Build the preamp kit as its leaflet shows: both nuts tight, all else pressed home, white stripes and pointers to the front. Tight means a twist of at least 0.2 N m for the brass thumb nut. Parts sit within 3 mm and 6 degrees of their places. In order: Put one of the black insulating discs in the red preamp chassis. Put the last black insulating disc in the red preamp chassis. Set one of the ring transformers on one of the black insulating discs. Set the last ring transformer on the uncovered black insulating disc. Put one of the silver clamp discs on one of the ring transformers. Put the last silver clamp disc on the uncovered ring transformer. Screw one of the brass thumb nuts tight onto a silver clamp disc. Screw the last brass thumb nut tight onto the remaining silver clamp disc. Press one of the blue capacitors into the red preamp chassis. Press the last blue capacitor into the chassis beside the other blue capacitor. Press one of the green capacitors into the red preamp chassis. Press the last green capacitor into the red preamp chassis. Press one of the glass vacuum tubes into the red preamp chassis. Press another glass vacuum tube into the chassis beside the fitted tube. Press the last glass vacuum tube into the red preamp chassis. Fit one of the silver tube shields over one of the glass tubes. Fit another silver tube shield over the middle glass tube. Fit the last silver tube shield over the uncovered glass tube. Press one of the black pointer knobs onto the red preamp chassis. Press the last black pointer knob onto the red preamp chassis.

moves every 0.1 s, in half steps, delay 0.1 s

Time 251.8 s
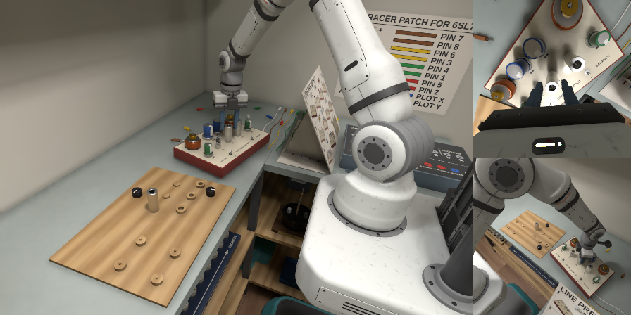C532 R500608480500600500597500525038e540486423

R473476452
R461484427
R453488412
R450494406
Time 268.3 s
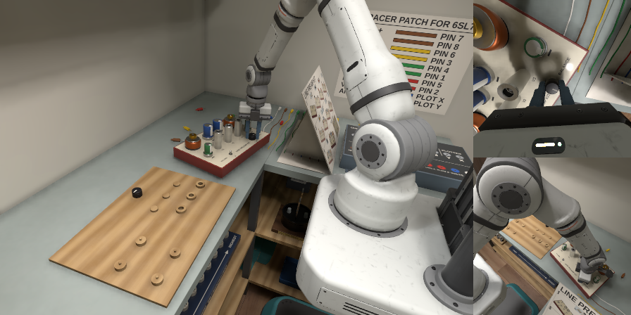C532 R523620486500600500600500496027e548490433

R500496500
hold
hold
R500496500500500500511
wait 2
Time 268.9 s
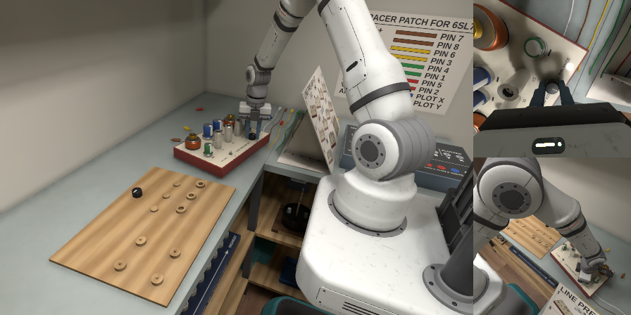C532 R523620486500600500600500496027e548490433

hold
hold
hold
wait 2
R499482499
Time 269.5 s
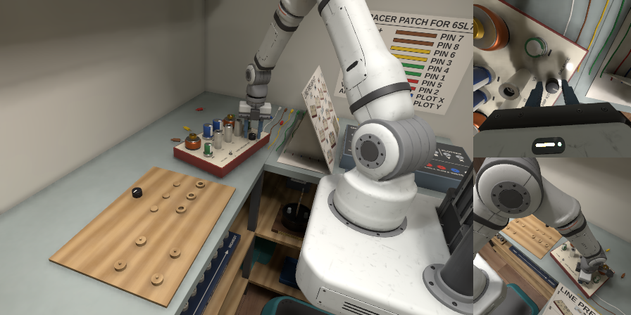C532 R523620486500600500600500496038e548490432

R498466493
R492466474
R482476449
R466484424
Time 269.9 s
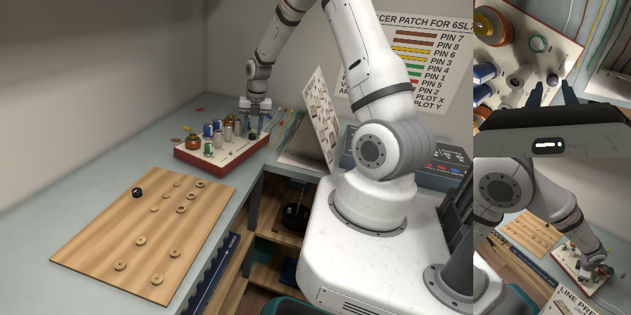C532 R522615484500600500600500496038e549486429

R456488409500498500500
R450494403
R443498405
R437498408
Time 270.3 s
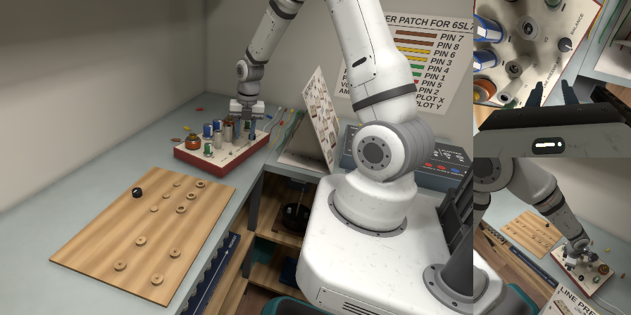C532 R513612465500600501600500497038e545480418

R435498411
R431502416
R428504419499498501500
R422504422
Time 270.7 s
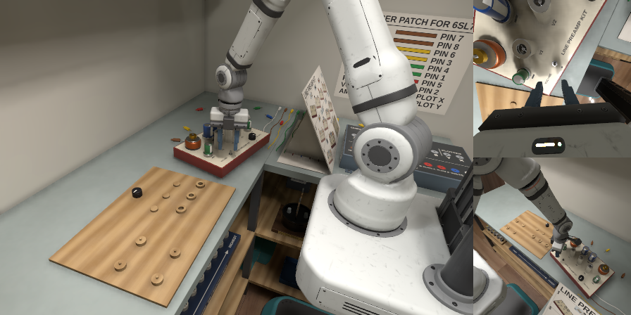C532 R498612446500600501600500497038e537478408

R418504426
R414506431
R412508434
R409508437500498500500
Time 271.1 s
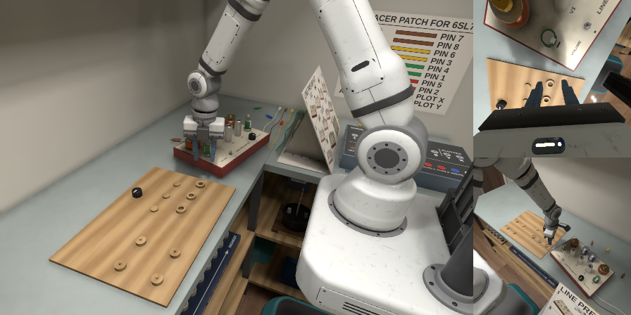C532 R481613430500600501600500498038e528480400

R408510441
R405512447
R401512451
R400514456499498501500
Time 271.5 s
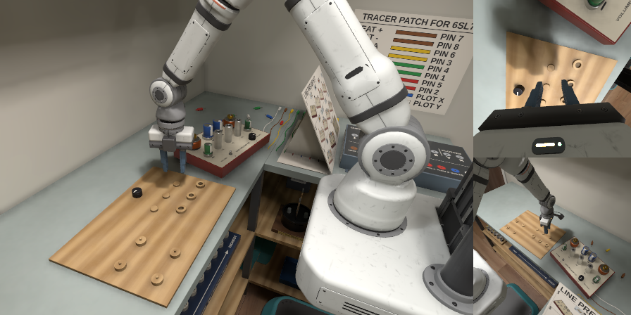C532 R460615417500600501600500498038e516486393

R405518462
R425522476
R448520486
R476512494
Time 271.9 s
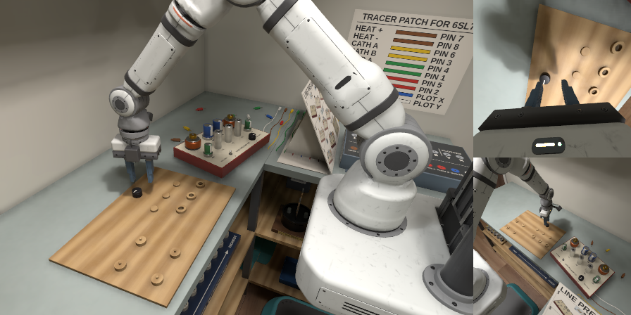C532 R441619409501600500600499499038e505496390

R493504499
R500500500
hold
R500502500
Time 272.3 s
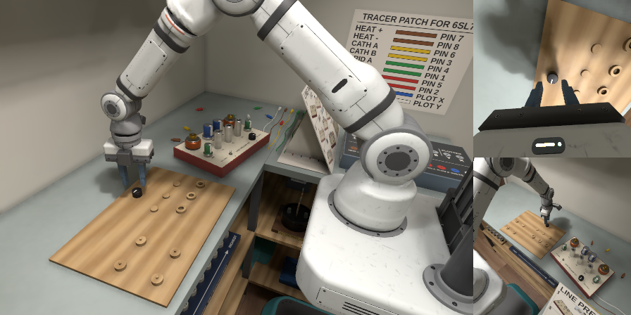C532 R437621408500600500600500499038e503499389

R503522503
R503542506
R502544504
R499534501
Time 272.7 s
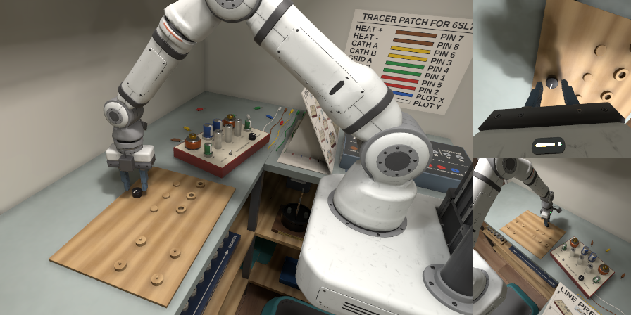C532 R438627409500600500600500499038e501501390

R500518500
hold
hold
R500498500500500500482
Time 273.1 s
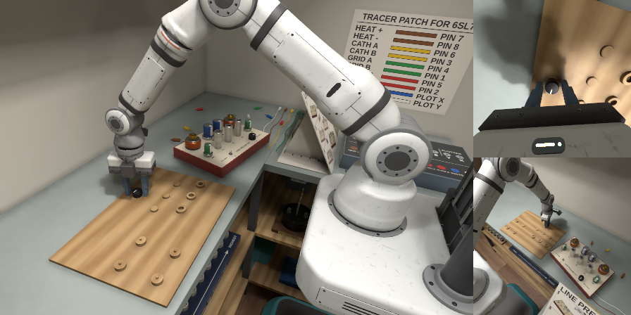C532 R438630409500600500600500499038e499504391

hold
hold
hold
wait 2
R504484501500500500490
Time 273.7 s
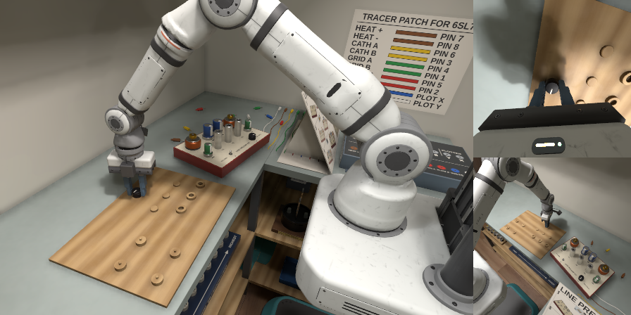C532 R437630409500600500600500499027e499504391

R513468504500498500500
R533464511500492500500
R552468520500482500500
R561472525500474500500
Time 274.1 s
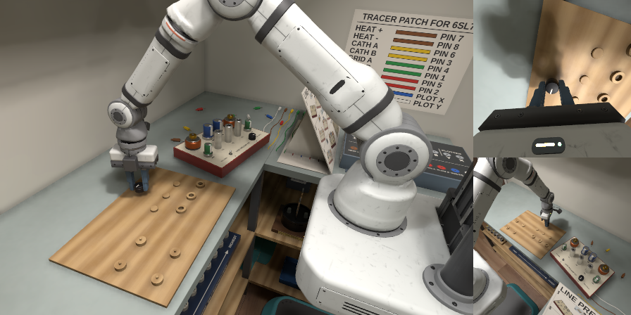C532 R441625410500600500600500502026e503499391

R564476528499468499500
R564480531499464499500
R563482532500462500500
R561484534500464500500
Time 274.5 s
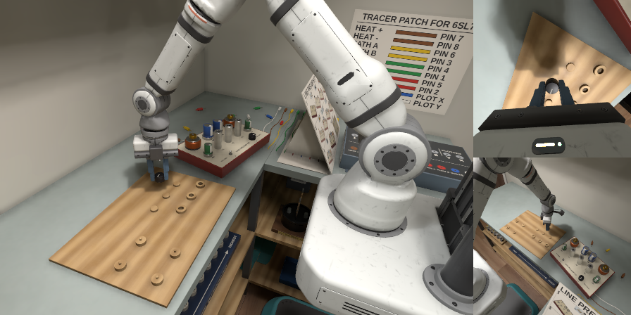C532 R454620416500600499597501525026e511491394

R560484535501464499500
R560486538501464499500
R560486538500464500500
R559486539500464500500
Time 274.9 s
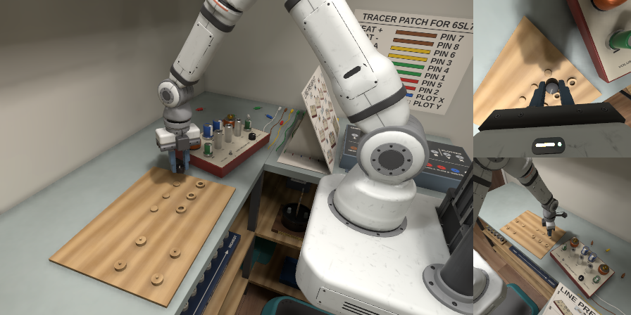C532 R468617424500600500586500551026e520485398

R557488544501464499500
R556488545501464499500
R553490545500464500500
R552490547500464500500
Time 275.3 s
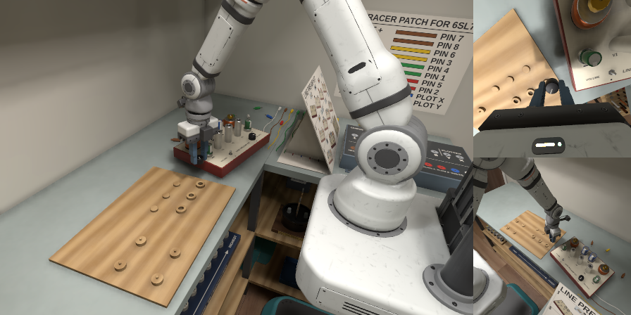C532 R480614433500600500569500572026e527481402

R552492550500464500500
R551492551501464499500
R551494551501464499500
R548498554500464500500
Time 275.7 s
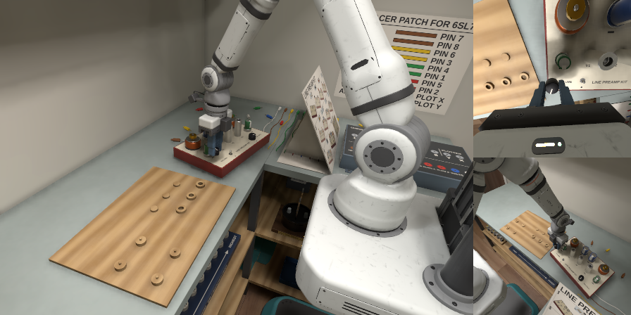C532 R492612444499600500547500588026e534479407

R544502553500466500500
R536508546501476499500
R526514534501488499500
R512510519
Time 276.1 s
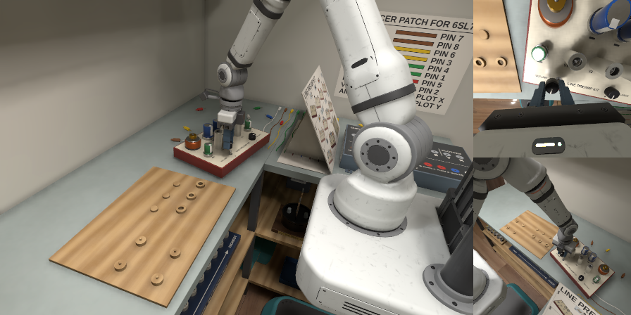C532 R501613455500600500525500597026e539480413

hold
hold
hold
R500510500500498500500
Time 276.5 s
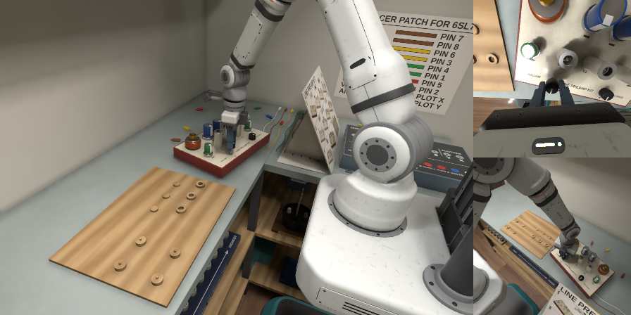C532 R503614457500600500524500597026e539481415

R499520499
R499522499
R500516500
R501508499
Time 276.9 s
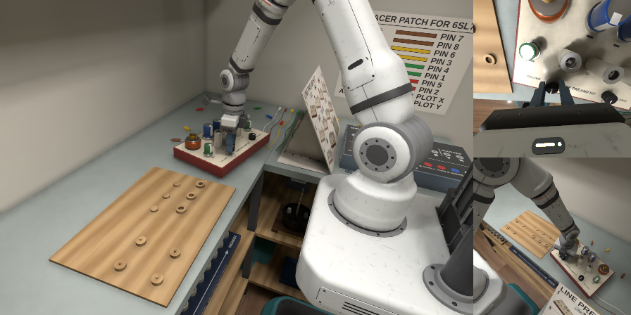C532 R503617457500600500523500597026e537483416

hold
hold
R500508500
R500516500
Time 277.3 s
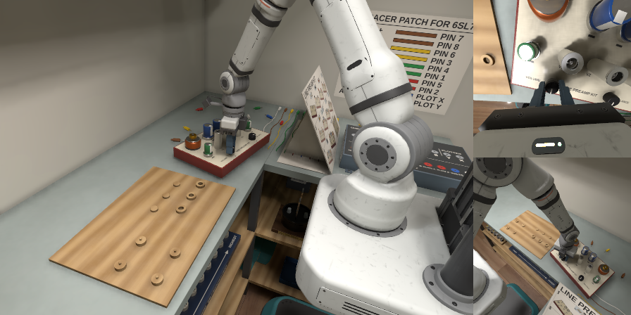C532 R503619457500600500523500597026e537483417

R500520500
R500518500
R500520500
hold
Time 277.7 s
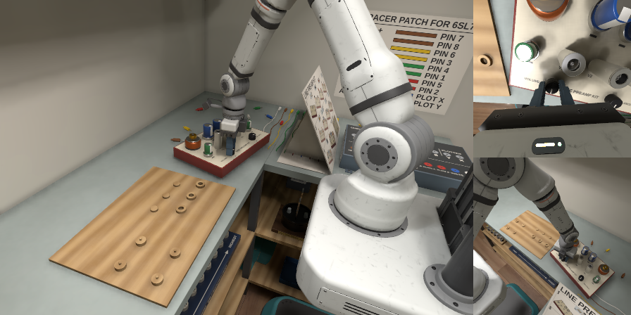C532 R503620457500600501523500597026e536484418

hold
R500506500
R500498500
R500496500
hold
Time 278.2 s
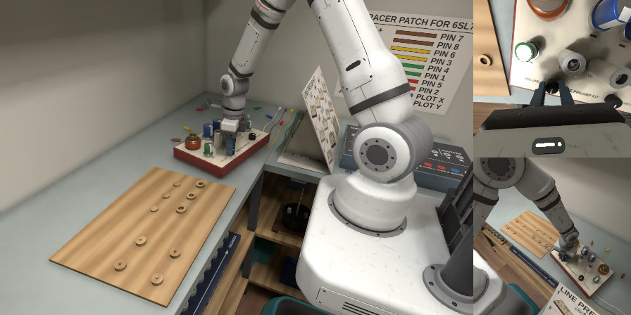C532 R503620457500600500523500597026e536484418

hold
R500496500500500500512
hold
hold
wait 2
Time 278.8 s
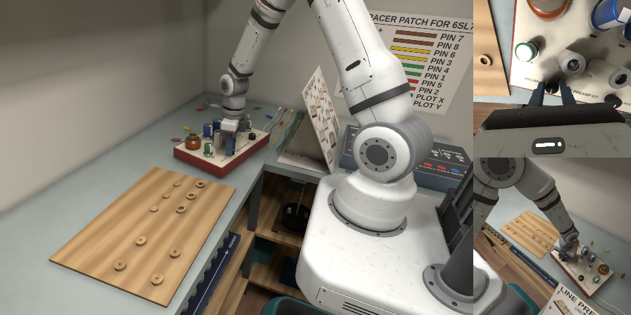C532 R503620457500600500523500597035e536484417

hold
hold
hold
R500476500
R499452501500502500500
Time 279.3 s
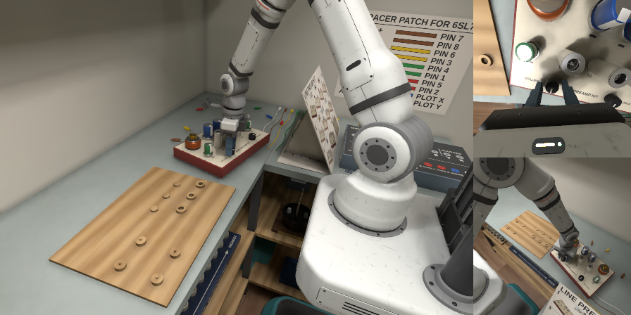C532 R503619457500600500523500597038e536484417

R496432507500510500500
R495426517500518500540
R490428529499526499540
R486434539499532499540
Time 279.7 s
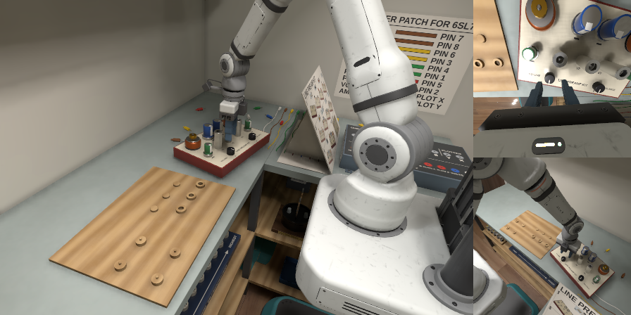C532 R502605460500600500532500595043e542478412

R483444546500534500540
R481450551500532500540
R484458545500522500540
R489470533500512500536
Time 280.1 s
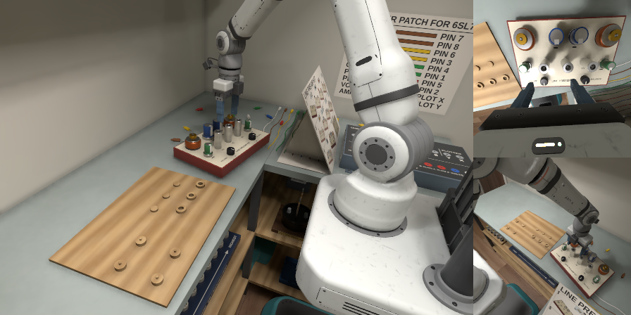C532 R498592470500600500554500584079e544477412

R495484517
R497494506
hold
hold
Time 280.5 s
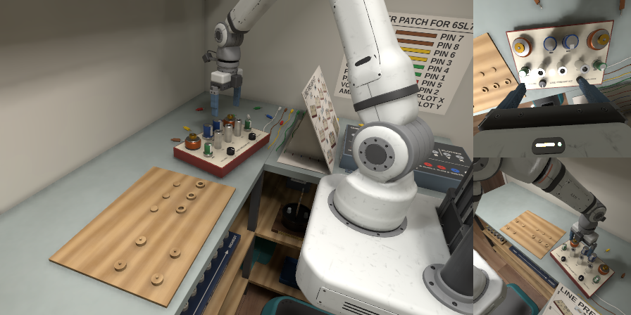C532 R497589473500600500556500583110e544478413

hold
hold
hold
hold
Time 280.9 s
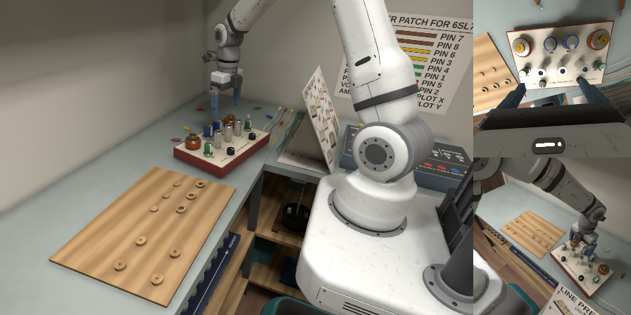C532 R497589473500600500556500583110e544478413

hold
hold
hold
hold
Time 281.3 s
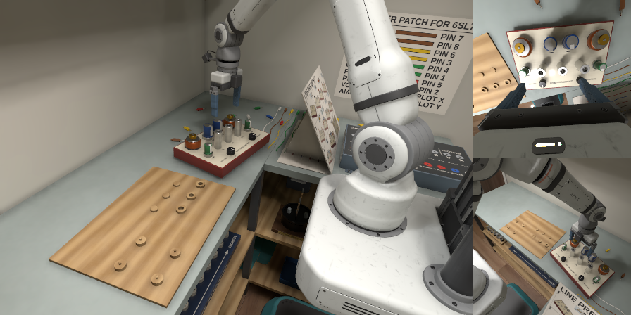C532 R497589473500600500556500583110e544478413

done
